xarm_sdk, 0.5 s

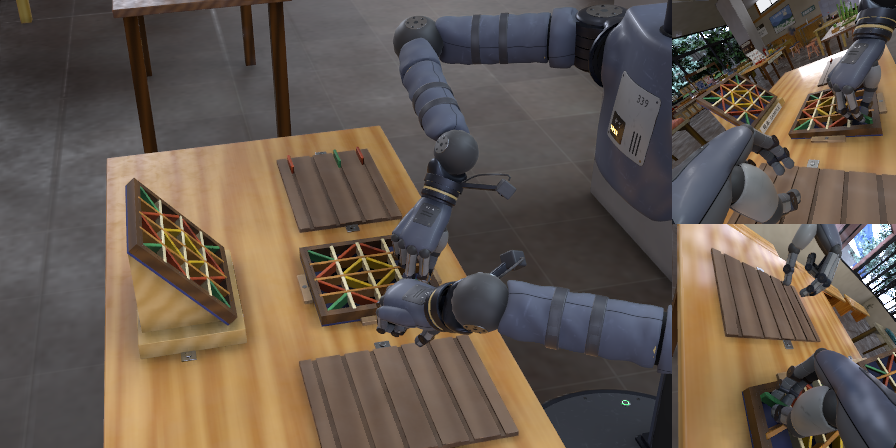R 467 16 37, 9 -1 -100, 69 72 5, 1, tips 14 38 124, 23 54 125, 6 54 126, -10 43 55, -22 42 51. L 541 203 93, -1 -34 -94, -58 77 -27, 24, tips 15 -27 124, 24 -66 125, 6 -66 126, -10 -40 66, -21 -39 60. Base. Camera 832 1222 929, -16 -84 -53, -98 20 -3
right.set_servo_cartesian([466.6, 15.9, 36.6, 177.1, 4.1, 135.9])
right.set_gripper_position(6)
right.move_thumb(14.3, 38.4, 124.4)
right.move_index(23.1, 54.3, 125.2)
right.move_middle(5.8, 54.0, 125.6)
right.move_ring(-10.2, 42.7, 55.5)
right.move_little(-22.0, 41.9, 50.6)
left.set_servo_cartesian([541.0, 202.8, 92.9, -163.9, -11.5, -146.5])
left.set_gripper_position(211)
left.move_thumb(15.1, -27.2, 124.3)
left.move_index(23.8, -66.0, 125.0)
left.move_middle(6.5, -66.1, 125.7)
left.move_ring(-9.7, -40.0, 65.7)
left.move_little(-21.4, -39.2, 59.7)
base.move(0.0, 0.0, 0.0)

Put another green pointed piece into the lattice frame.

right.set_servo_cartesian([467.9, 14.7, 32.6, 177.4, 0.9, 136.0])
right.set_gripper_position(0)
right.move_thumb(14.8, 54.6, 118.4)
right.move_index(21.8, 47.1, 122.6)
right.move_middle(5.3, 44.6, 120.8)
right.move_ring(-10.6, 42.2, 55.8)
right.move_little(-21.6, 41.9, 50.5)
left.set_servo_cartesian([541.1, 202.8, 92.8, -163.9, -11.5, -146.5])
left.set_gripper_position(210)
left.move_thumb(15.0, -27.7, 124.2)
left.move_index(23.8, -66.1, 125.0)
left.move_middle(6.5, -65.9, 125.8)
left.move_ring(-9.7, -39.9, 65.7)
left.move_little(-21.2, -39.3, 59.8)
